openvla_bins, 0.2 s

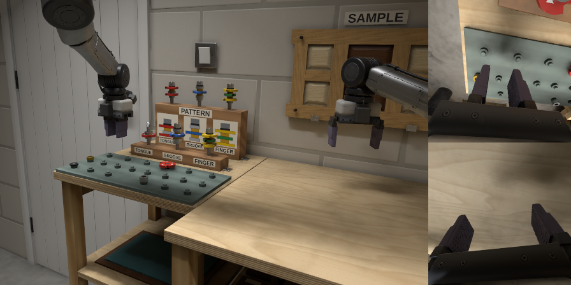R 352 -2 880, -3 97 24, 100 5 -7, 94. L -302 -31 1073, -3 97 24, 88 14 -45, 32. Base. Camera 325, 3 -97 -24

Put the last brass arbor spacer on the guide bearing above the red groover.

128 128 128 128 128 128 255 100 146 116 128 128 128 86 128 128 128
